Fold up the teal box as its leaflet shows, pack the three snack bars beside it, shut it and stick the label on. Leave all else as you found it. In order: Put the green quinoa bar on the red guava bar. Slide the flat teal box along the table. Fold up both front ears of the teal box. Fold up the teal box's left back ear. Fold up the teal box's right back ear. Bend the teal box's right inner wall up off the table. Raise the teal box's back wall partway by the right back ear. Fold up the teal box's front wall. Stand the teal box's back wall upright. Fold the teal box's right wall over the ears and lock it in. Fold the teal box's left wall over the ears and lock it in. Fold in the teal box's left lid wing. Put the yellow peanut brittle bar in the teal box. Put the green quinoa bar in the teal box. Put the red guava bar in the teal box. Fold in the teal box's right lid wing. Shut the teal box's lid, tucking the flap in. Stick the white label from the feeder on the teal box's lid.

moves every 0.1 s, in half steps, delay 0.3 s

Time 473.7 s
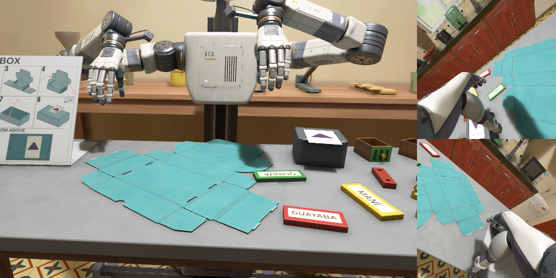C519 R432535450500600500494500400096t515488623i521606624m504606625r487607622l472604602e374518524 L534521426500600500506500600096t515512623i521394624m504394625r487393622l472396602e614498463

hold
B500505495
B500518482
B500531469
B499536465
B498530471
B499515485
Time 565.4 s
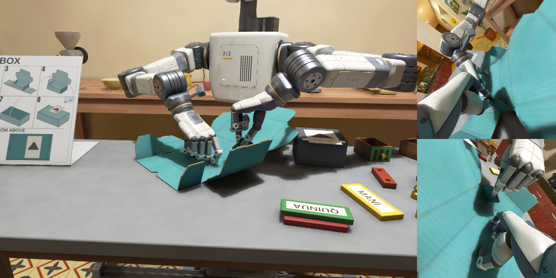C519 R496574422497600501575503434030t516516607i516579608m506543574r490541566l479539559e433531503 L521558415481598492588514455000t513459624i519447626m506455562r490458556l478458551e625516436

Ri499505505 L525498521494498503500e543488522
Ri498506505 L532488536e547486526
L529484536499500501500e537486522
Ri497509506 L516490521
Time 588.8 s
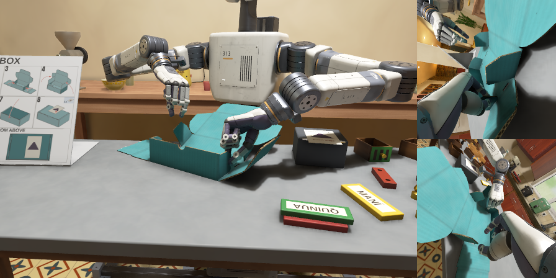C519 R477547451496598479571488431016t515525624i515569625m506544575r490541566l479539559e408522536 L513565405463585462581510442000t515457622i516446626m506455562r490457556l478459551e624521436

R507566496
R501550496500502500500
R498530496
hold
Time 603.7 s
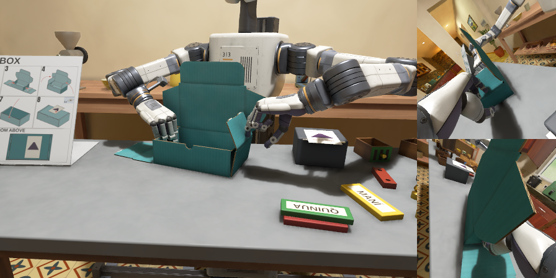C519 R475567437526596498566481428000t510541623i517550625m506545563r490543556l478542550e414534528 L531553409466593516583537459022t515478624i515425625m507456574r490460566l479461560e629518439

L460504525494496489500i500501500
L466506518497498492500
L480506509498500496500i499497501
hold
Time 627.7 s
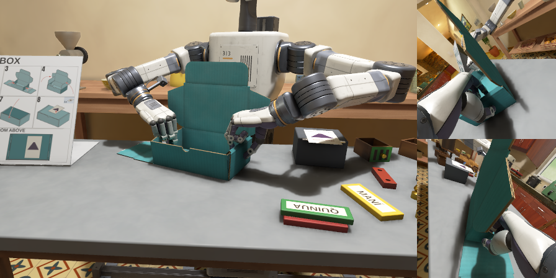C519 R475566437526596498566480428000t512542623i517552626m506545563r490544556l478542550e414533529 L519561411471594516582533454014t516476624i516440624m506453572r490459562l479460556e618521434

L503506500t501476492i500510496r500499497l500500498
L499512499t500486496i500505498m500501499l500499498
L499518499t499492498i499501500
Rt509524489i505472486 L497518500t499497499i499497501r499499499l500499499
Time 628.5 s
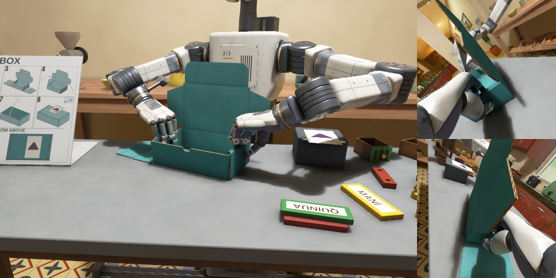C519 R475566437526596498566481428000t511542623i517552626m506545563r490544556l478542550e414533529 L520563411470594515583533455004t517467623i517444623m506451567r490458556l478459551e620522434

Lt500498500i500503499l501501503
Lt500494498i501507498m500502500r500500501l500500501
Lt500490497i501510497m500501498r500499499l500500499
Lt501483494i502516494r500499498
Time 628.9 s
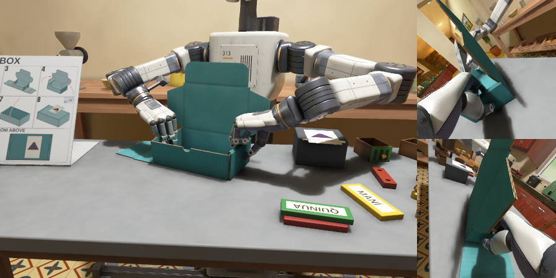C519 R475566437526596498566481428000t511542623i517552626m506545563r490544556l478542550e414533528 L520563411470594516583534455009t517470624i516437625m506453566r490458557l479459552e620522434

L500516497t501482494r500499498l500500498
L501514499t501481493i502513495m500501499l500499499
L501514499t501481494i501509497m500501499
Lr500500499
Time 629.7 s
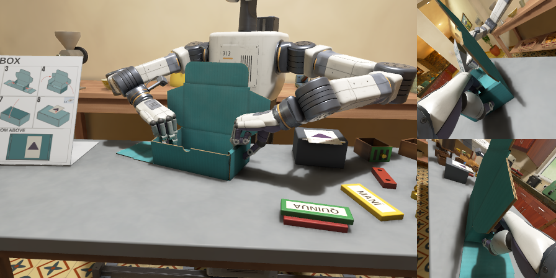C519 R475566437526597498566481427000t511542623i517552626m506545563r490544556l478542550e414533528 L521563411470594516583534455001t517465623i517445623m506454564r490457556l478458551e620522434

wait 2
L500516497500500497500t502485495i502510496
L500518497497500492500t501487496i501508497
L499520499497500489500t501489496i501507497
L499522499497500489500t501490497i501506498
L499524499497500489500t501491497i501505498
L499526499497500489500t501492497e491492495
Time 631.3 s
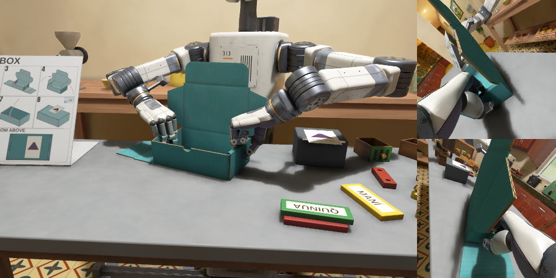C519 R475566437526596499566481427000t511542623i517552626m506545563r490544556l478542550e414534528 L521564411482598508586520453000t517464623i517444623m506454561r490457556l478458551e618518433

R502514504504504498500t509528486i507466481 L493524496501508496500t501475489i503522489
R500512508504508498500 L488522492500510494500t502474488i504523488
R500512508503510497500 L486518492500510492500t501473488i503524488
R500510508503510497500 L486516492500510492500
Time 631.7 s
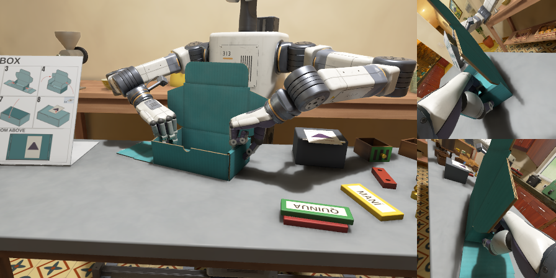C519 R475566437526596498565481427000t511542623i517551626m506545563r490543556l478542550e414534528 L520564411483598508586519452000t517464623i518445623m506454561r490457556l478458551e617518433

R500510508503510497500 L486514492498510493500
R500508508501510499500 L487510490497510494500t502473487i504524487
R502508510501510499500 L486508492498510493500
R500506508501508499500 L489506495500508494500
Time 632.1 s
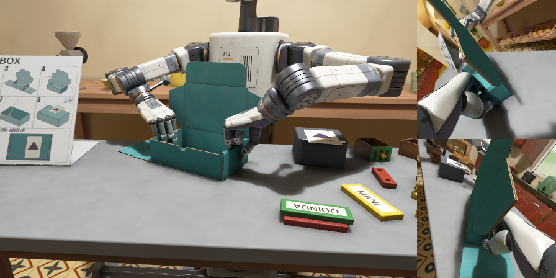C519 R474566439526596497560481422000t511541623i517551626m506545563r490544556l478542550e412533531 L518563409487599508583515446000t517463623i517445623m506454561r490457556l478458551e612518431

L494506497500506497500
hold
hold
Rt507522490i505474487 Lt503470484i505529483
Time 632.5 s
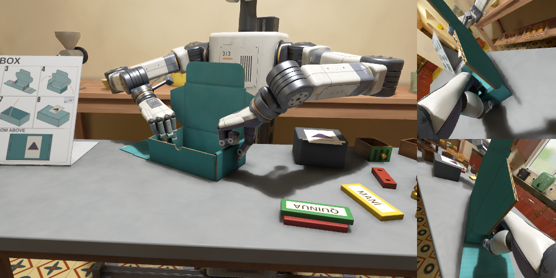C519 R474566440526596495554481418000t511541623i517551626m506545563r490543556l478542550e411532534 L516563408490599507580512441000t517463623i517445623m506455562r490457556l478458551e607517429

R503504500t502508498i501491497 Lt503467482i506531481
R503502500t500499500i500501500 Lt504465481i507534480
R501498501t500497500i500503500 Lt504464481
R500480503496498504500t501495500i500504500 Lt504464480
R499458504490496510500t503483500i498520498m500499505r500498503l500498504 Li507533479
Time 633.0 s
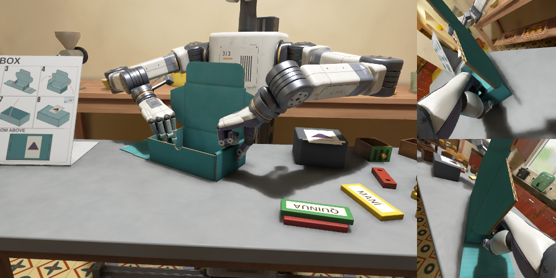C519 R474566440526596495554481418000t510540623i517552626m506545563r490543556l478542550e411532534 L516563408490599507580512441000t517463623i517445623m506455562r490457556l478458551e606517429

R493434510485492516500t505469500i498534498m500498507r500499503l500499503
R482426519482492516500t504475500i498531497m500498508r500498506l501498506e481460523
R460442534483492512500t502489500i500514499m500501504r500499503l501499503e474468550
R439468550485492505500i500500501m500501504l501498503
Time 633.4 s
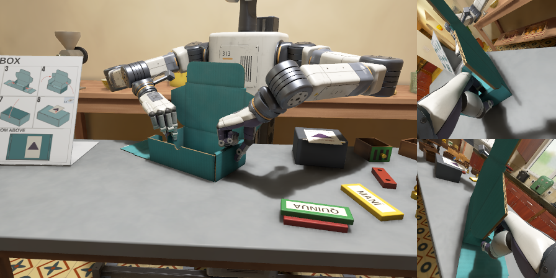C519 R474558442520597490558480421017t513524624i515568626m506543567r490542558l478540553e409529535 L516563408490599507580512441000t516463623i517445624m506455563r490457556l478458551e606517429

R421492563489492497500t500503501r500498503l501499503
R413506569491492495500i500497501
R410516569493494493500m500500501r500499503
R412522566494494492500r500500502
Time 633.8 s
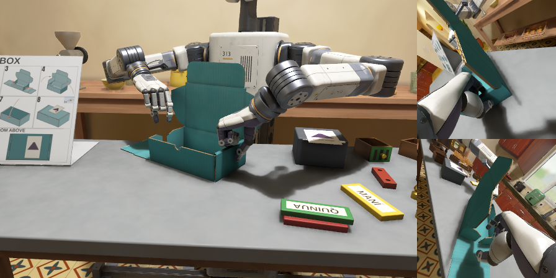C519 R465550449516597481562475426036t515512624i515582625m506544572r490541561l479539556e406525544 L516563408490599507580512441000t516463623i517445624m506455563r490457556l478458551e606517429

R411526564496494493500l500501501
R417526559494494494500r500501501e503494578
R446518537e503490547
R479508513
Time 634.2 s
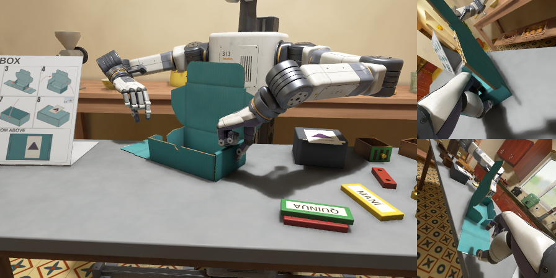C519 R446553463521595477564468430034t515513625i515580626m506544574r490539565l479538559e403526566 L516563408490599507580512441000t516463623i517445624m506455563r490457556l478458551e606517429

hold
hold
hold
hold
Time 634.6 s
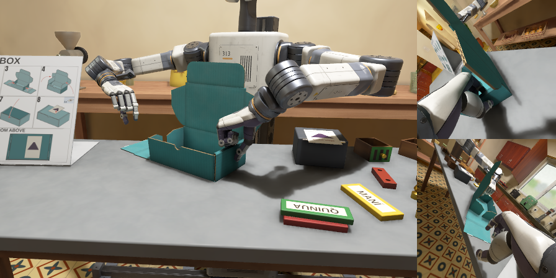C519 R437556469524594475565465432034t515513625i515580626m506544574r490540566l479539559e403525577 L516563408490599507580512441000t516463623i517445624m506455563r490457556l478458551e606517429

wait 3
R501500501
hold
hold
R500500500
hold
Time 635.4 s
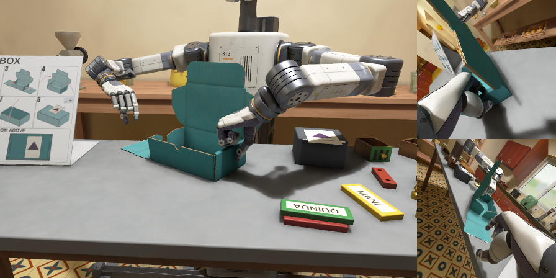C519 R437556469523594475565466432034t515513625i515580626m506544574r490540566l479539559e403525576 L516563408490599507580512441000t516463623i517445624m506455563r490457556l478458551e606517429

hold
R499518501497498497500 L506508497509500511500
R500534500494496494500 L511508491518500522500
R504542496493496493500 L515510490520500525500
R512534487494496494500 L512510490518500522500
R526524478497496497500 L508510494513500515500
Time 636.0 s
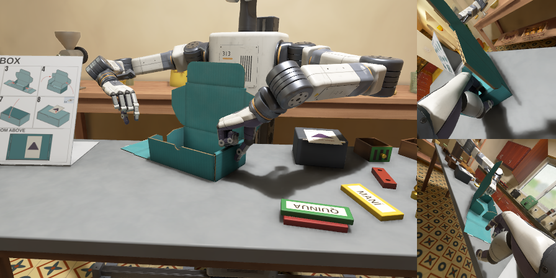C519 R438557470524594474565465433034t515513625i515580626m506544574r490540566l479539559e404525577 L516563408488599509579515441000t516463623i517445624m506455563r490457556l478458551e607518429

R540516466499494499500
R551508458499492499500 L503508500503502503500
R551504458500494500500
R536502471
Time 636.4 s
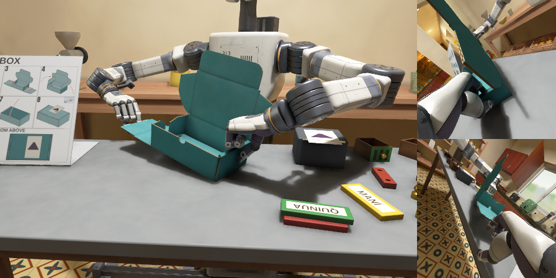C519 R440564468528592472566460436034t515513625i515580626m506544574r490540566l479539559e404530575 L517563406473594520576534444000t516463623i517445624m506455563r490457556l478458551e609523431

R515502487e498496484 Lt504465481i507534478m500501499
Ri500502499 Le499496499
Ri500503499
hold
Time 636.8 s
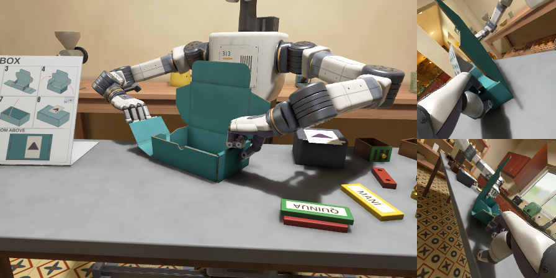C519 R449565460530591472568459439033t515513625i515579626m506544574r490540566l479539559e405534566 L518563406472594521575535444000t516462623i517444624m506454563r490457556l478458551e609524431

hold
R503500500 L497512503497500494500
R504498501 L494514503493502487500
R506496503i501501500 L494518503488504483500
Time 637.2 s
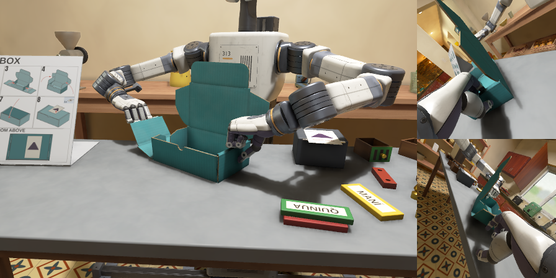C519 R450565460530591472568459439034t515513625i515581625m506544574r490540566l479539559e405533566 L518563406472594521575535444000t516462623i517444624m506454563r490457556l478458551e609523431

R504494501500502500500 L494522503490504482500
R507492498 L496526502490502482500i507535477
R510490496i500500501 L499528501491502483500
R515482487 L500528500493504487500t505464480i507534479
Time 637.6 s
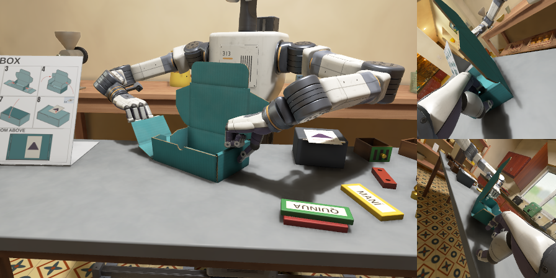C519 R450564461530591472568459439034t515513625i515581625m506544574r490540566l479539559e405532566 L517563406478596516576527441000t516462623i517444624m506455561r490457556l478458551e608521430

R524474478503498500500 L500530500
R530468471501496501500 L500530500498502493500
R535468467500492500500
R534472464500490500500
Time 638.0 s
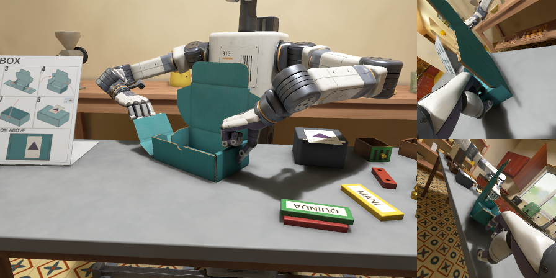C519 R453562460530591472567459438034t515513625i515581626m506544574r490540566l479539559e404532566 L517563406487599509578516439000t516462623i517445624m506455560r490457556l478458551e606518429

R532476464500490500500
R522486474500492500500i499501499
hold
hold
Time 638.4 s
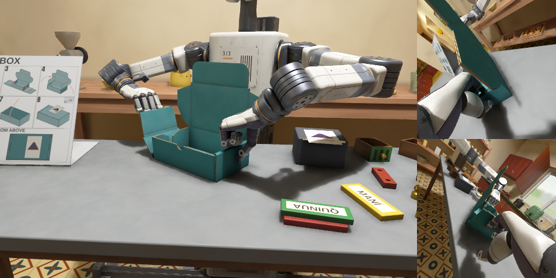C519 R459555455531591474570459442034t515513625i515580626m506544574r490540566l479539559e405531557 L517563406488599508578514438000t516462623i517445624m506455560r490457556l478458551e606518429

hold
Ri500502500
hold
hold
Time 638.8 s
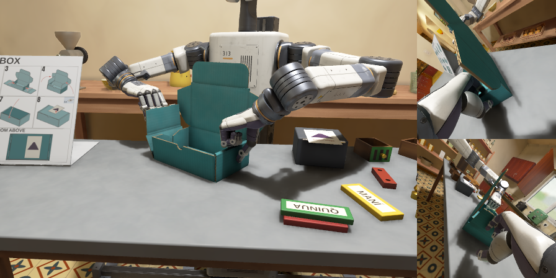C519 R462553452532591474572459444033t515513625i515580625m506544574r490540566l479539559e405532552 L517563406488599508578514438000t516462623i517445624m506455560r490457556l478458551e606518429

hold
hold
R497504492
Ri501502501
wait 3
R508500491503502500500t500505500i499490500
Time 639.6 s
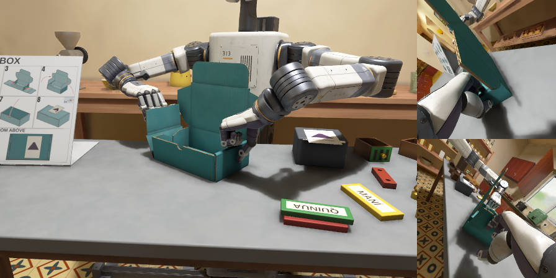C519 R462553452532591474572459444034t515513625i515581625m506544574r490540566l479539559e406532552 L517563406488599508578514438000t516462623i517445624m506455560r490457556l478458551e606518429

R517498488504504501500
R521498487503504503500t500505500i499494499
R521500487t500504500i500498500
R522498488503502503500t500504500
R522496485503504503500t500501500i500499500e500486483
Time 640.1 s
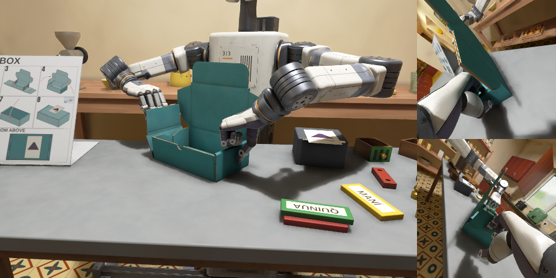C519 R464553451532592475571460443027t515516625i515573626m506544574r490540566l479539559e406531551 L517563406488599508578514438000t516462623i517445624m506455560r490457556l478458551e606518429

R522496482504504504500t500503500i500500499e501482476
R525496477504502504500
R528498474506500506500i500502500
R528502471506500508500
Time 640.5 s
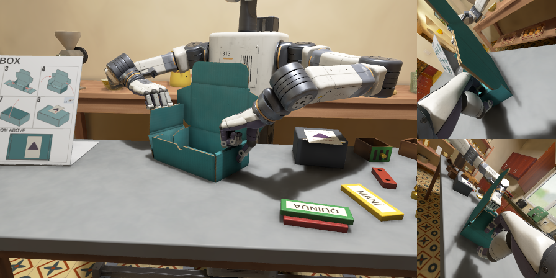C519 R468552449529592475571462441022t515520625i515570626m506544574r490540566l479539559e406530547 L517563406488599508578514438000t516462623i517445624m506455560r490457556l478458551e606518429

R525512474506500508500i500503501
R522518477506500506500i500504501
R514520486
Ri499509502
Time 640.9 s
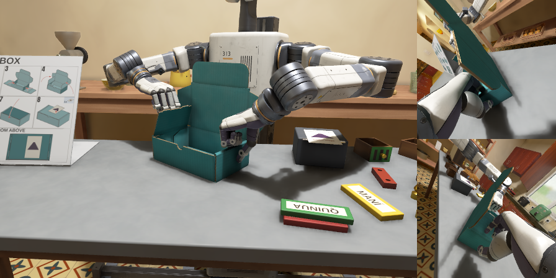C519 R473551445525594479572467439019t515522625i515569625m506544574r490540566l479539559e407527540 L517563406488599508578514438000t516462623i517445624m506455560r490457556l478458551e606518429

Ri499509502
R500506494i499510501
hold
Ri499507500
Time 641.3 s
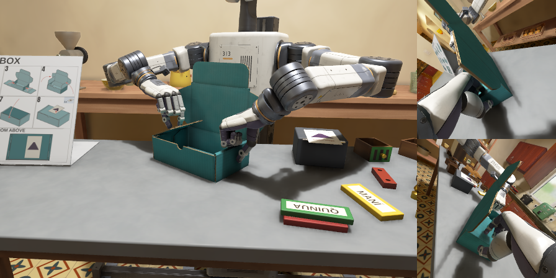C519 R476553443523595481573470438018t515522625i516567625m506544574r490540566l479539559e409527536 L517563406488599508578514438000t516462623i517445624m506455560r490457556l478458551e606518429

hold
hold
Ri499503501
Ri499502501
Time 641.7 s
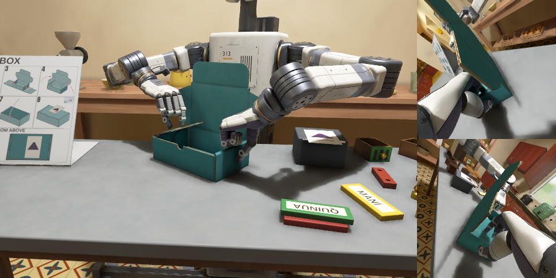C519 R476553443523595481573470438021t515523625i515574625m506544574r490540566l479539559e409527536 L517563406488599508578514438000t516462623i517445624m506455560r490457556l478458551e606518429

Ri499501501
hold
Rt500502500i500498500
R500508494t500506500i500491499
R501510493499500499500
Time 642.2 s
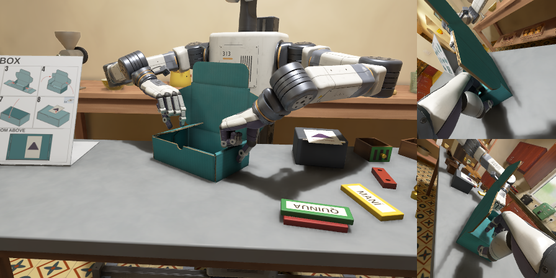C519 R476553443523595481573470438021t515523625i515574626m506544574r490540566l479539559e409527536 L517563406488599508578514438000t516462623i517445624m506455560r490457556l478458551e606518429

R503512491497500497500t500506499i501490498
R501514493497500494500t501517495i503480494m500500498r500500498l500500498
R501516493498500496500t503526490i505471489m500500497r500500497
R501516493t502521492i504477492m500500497r500500497l501500497
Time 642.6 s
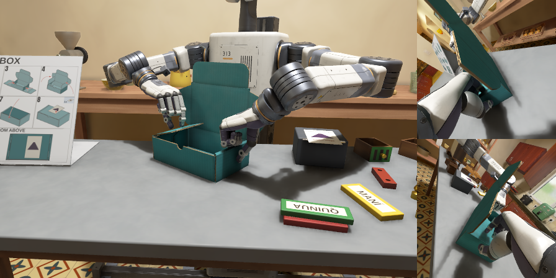C519 R477553442523595480573469439015t515527625i514570626m507544574r490540566l479539559e409527536 L517563406488599508578514438000t516462623i517445624m506455560r490457556l478458551e606518429

R504518493506500506500t501507498i501492498m500500497r500500497
R505524491514500514500t500499501i500502502m500500497r500500497l501501498
R505532491517500519500t500494502i499507503m500500497l501500498
R503538491515500517500t499493502i498508503m500500497r500500497l500500498
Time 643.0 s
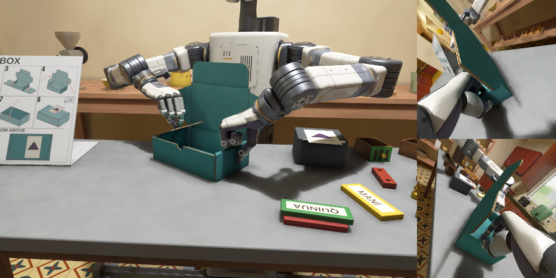C519 R478554441526594478572466439000t516542620i517552621m507544571r490540563l479539557e409529536 L517563406488599508578514438000t516462623i517445624m506455560r490457556l478458551e606518429

R500546494506500506500t499492503i498509503m500500497r500501498l500500498
R498554496494498489500t499491503i498509503m500500499l500501499e498534523
R497556497493498485500m500500502r500501501l500500501
Ri499504502m500500503r500500503l500500502
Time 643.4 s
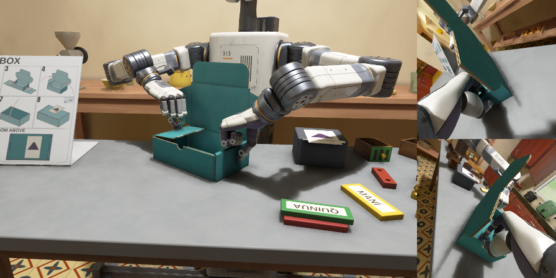C519 R478554441515598485575479437000t516541620i517554622m507544567r490540560l479540554e410525531 L517563406488599508578514439000t516462623i517445624m506455560r490457556l478458551e606518429

Rm500500503l500499503
Rm500500503r500500503
hold
R504546493t499487506i500502500l500500501
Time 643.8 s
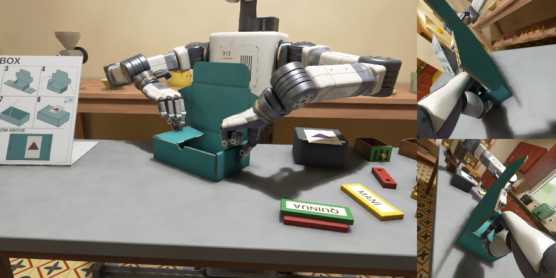C519 R477555442523595479573469439000t516545618i516560624m507544569r490541561l479540555e410528535 L517564407489599507578514439000t516463623i517445624m506455560r490457556l478458551e606518429

R504538493507500504500t499485507i499504501m499500502r500500501l500500501
R503526494510500507500t499481507i499507501m499500502r500500502l500500502
R501516496510500510500t499479507i499509501m500500502
R498506496509498508500t500478506i500508500m500500502r500500502
